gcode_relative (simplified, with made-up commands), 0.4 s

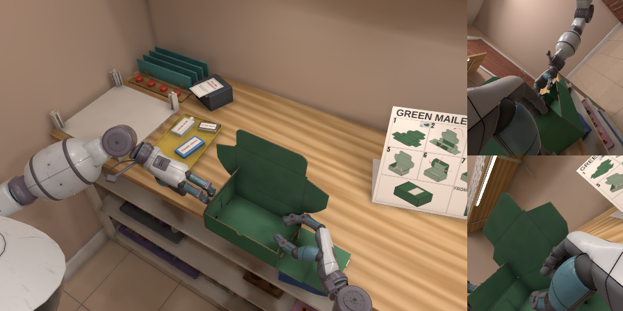R 686 -93 878, -1 98 -21, 98 5 20, 36, tips 30 32 153, 30 88 155, 8 89 155. L 637 175 918, 31 -33 -89, -1 94 -35, 79, tips 22 -8 153, 30 -105 155, 6 -109 154. Base. Camera 156 -316 1770, 56 40 -72, 55 -84 -4

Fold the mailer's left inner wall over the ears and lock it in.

T1 G91 G1 X0.0 Y0.0 Z0.0 A0.0 B0.0 C0.0 S39.3
T2 G91 G1 X0.8 Y-5.2 Z-2.0 A-1.4 B2.1 C0.4 S80.9
T2 M100 (thumb) -0.1 -1.2 0.0
T2 M100 (index) -1.2 -2.5 0.1
